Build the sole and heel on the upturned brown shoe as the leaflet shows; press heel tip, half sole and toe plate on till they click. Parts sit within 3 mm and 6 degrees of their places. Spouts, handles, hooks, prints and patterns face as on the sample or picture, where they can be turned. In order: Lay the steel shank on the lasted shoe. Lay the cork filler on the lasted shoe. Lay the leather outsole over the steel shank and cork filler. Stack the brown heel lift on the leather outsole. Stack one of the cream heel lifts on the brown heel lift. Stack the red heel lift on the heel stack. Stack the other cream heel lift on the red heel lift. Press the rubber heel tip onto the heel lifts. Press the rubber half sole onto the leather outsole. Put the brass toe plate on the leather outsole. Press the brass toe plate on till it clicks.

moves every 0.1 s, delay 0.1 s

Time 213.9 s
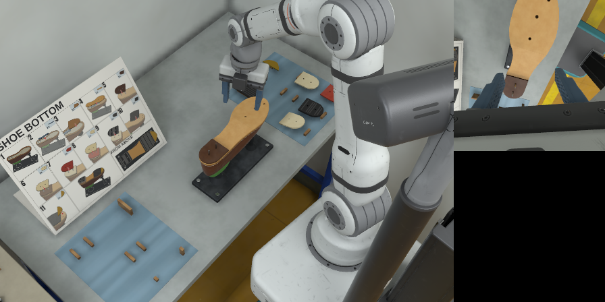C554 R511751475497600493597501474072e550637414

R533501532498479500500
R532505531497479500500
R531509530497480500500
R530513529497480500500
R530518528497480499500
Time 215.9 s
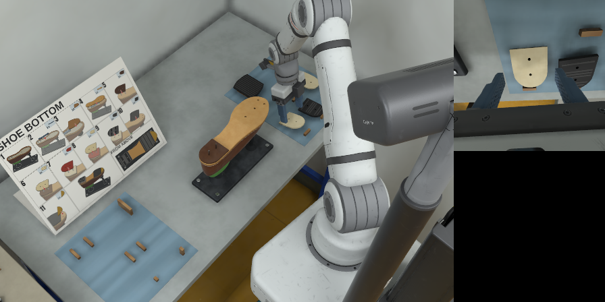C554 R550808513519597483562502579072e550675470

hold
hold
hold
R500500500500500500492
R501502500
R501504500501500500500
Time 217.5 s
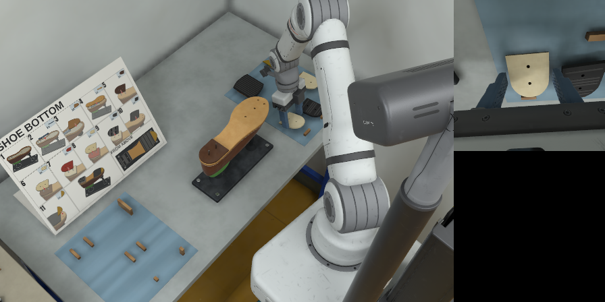C554 R551814512519597485562500579064e550679472

R500502499
R500500500
hold
hold
R500500500500500500486
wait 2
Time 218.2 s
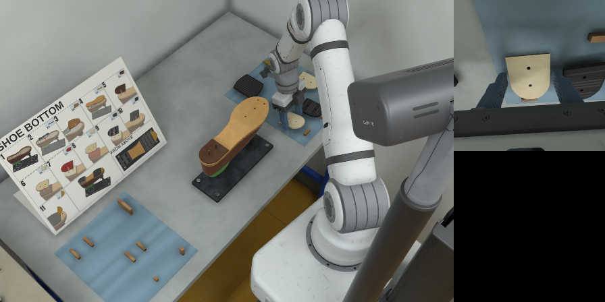C554 R551815512519597485562500579061e550680473

hold
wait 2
R500493500
R500485500500501500500
R500472499501504501500
R499461498501507501500
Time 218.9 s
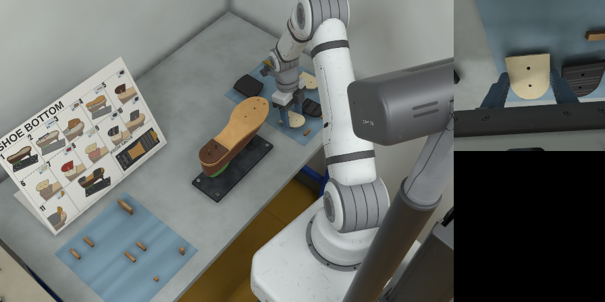C554 R551812512519597485562500578057e550678471

R497452497501512501500
R494449495501516502500
R492451494502519502500
R490453492502520502500
R488457489502520501500
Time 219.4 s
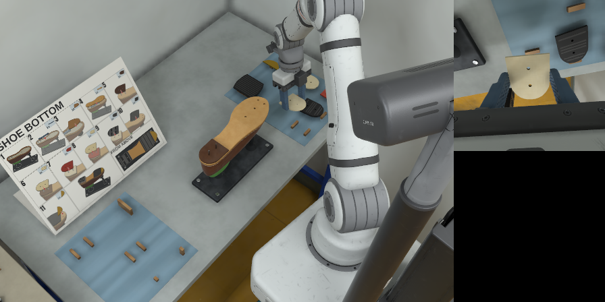C554 R549790510513598484578500563057e553663460

R485459487502519501500
R483462485502519501500
R481465483502519501500
R479470481503519501500
R476473478503519501500
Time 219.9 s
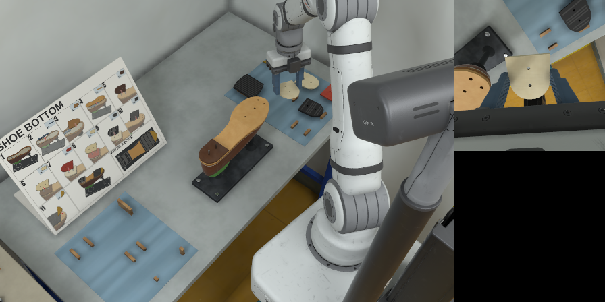C554 R542770503506599485594500533057e554650445

R474477476503519501500
R473481475503520501500
R472485474503519500500
R471488473502519500500
R470492472502519500500
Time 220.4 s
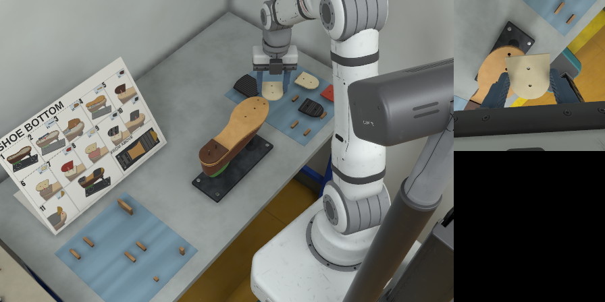C554 R529759491500599490600500500057e553642429

R470496472503520500500
R469499470503519500500
R468502469503519499500
R467505469502519499500
R466508469502520499500
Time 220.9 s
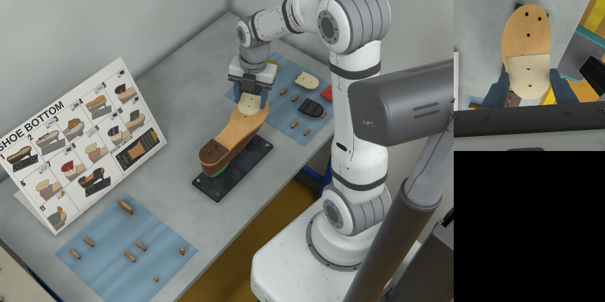C554 R513757476499600495594500467057e550638418

R465512467502520499500
R465516466503519499500
R467520468502514499500
R472520472501509500500
R480518481
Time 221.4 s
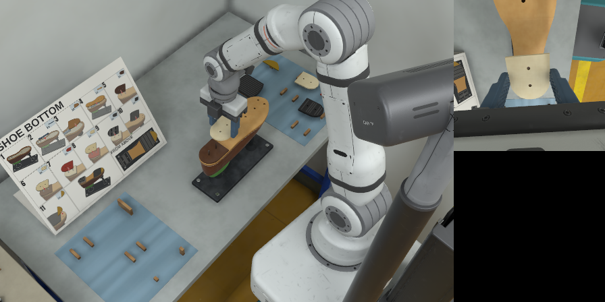C554 R496764459500600500579500439057e542639414

R489513489
R496507496
hold
R500500500
hold
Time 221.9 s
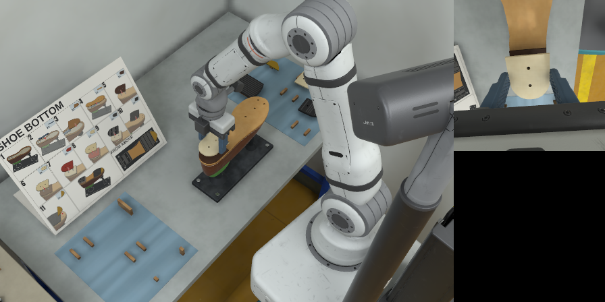C554 R491770454500600500577500436057e537641415

hold
R500501500
R500502500
R500503500
R500504500
R500505500
R500506499
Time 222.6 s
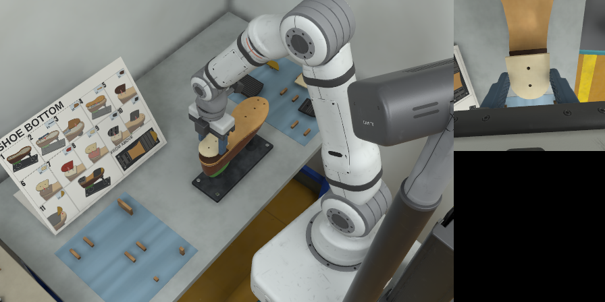C554 R491771454500600500577500436057e536641415

R500505499
R500505500
R500505500500501500500
R500505500
R500505500
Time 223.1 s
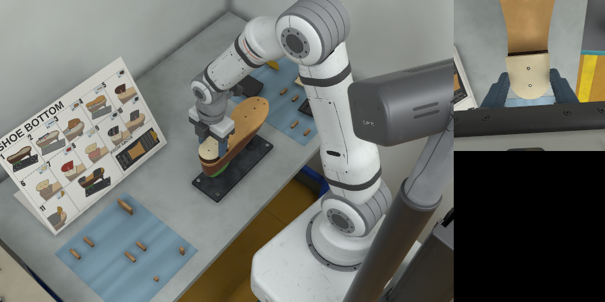C554 R490774454500600500577500436057e534642417

R501505500
R501505500
R500505500
R500504500
hold
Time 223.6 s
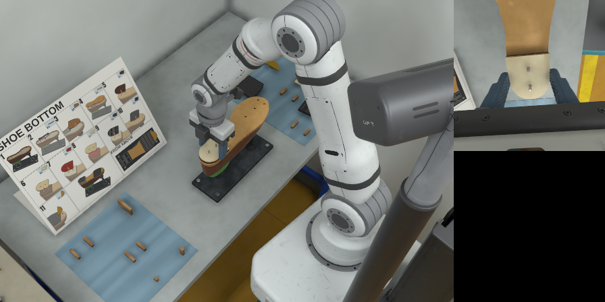C554 R491776454500600500576500435057e533643418

hold
R500501500500500500510
R500501500500500500508
hold
hold
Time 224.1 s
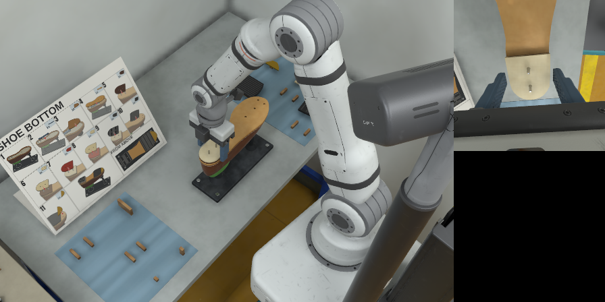C554 R491777454500600500576500435067e532643419

hold
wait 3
R500493500
R500485500500499500507
R502473502
R506465505500498500500
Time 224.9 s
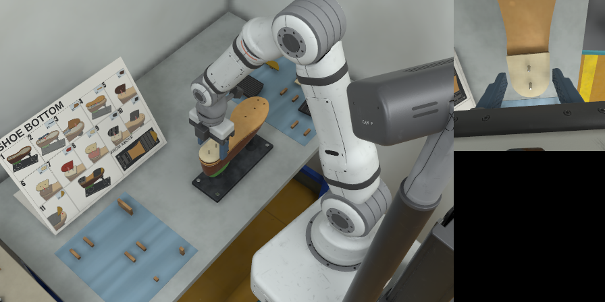C554 R490774454500600500577500436065e534642417

R516463514500493500500
R527468524500488500500
R537478532500485500500
R541487536500483500500
R543496537500482499500
